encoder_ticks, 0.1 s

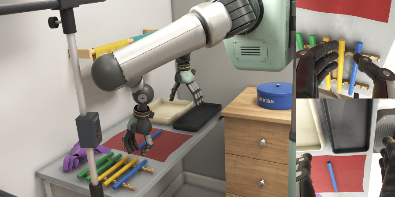R joints 98 39 -123 112 -61 -4 -20, 463 -205 897, 1 0 -100, -100 0 -1, 126, tips 0 -75 145, 23 74 147, 0 74 147, -23 74 147. L joints 65 49 -94 114 -68 -36 150, 453 211 832, 22 0 -97, -97 -1 -22, 26, tips 0 23 145, 23 -21 146, 0 -21 146, -23 -21 146. Torso joints 803. Base. Camera -245 1092 1393, 55 -78 -31, -83 -55 -9
3168,2489,648,3320,1350,2000,1820,126,0,-75,145,23,74,147,0,74,147,-23,74,147,2789,2603,976,3349,1278,1643,3754,26,0,23,145,23,-21,146,0,-21,146,-23,-21,146,803,0,0,2048

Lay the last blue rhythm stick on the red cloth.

3168,2489,648,3320,1350,2000,1820,126,0,-75,145,23,74,147,0,74,147,-23,74,147,2760,2705,975,3401,1349,1614,3673,26,0,23,145,23,-22,146,0,-22,146,-23,-22,146,803,0,0,2048
